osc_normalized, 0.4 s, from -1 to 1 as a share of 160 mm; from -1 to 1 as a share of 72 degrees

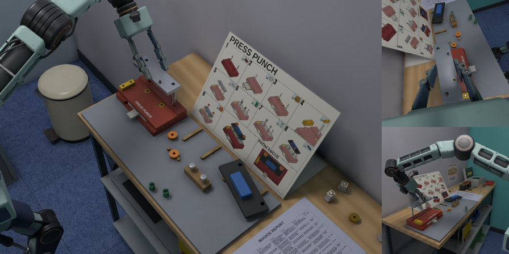R 622 144 161, 10 -63 -77, -99 -17 1, 51. Base. Camera 210 -821 1117, 31 56 -76, 87 -49 0

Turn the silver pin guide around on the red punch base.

[0.004, -0.004, -0.029, 0.000, 0.000, -0.010, 0.40, 0.000, 0.000, 0.000]
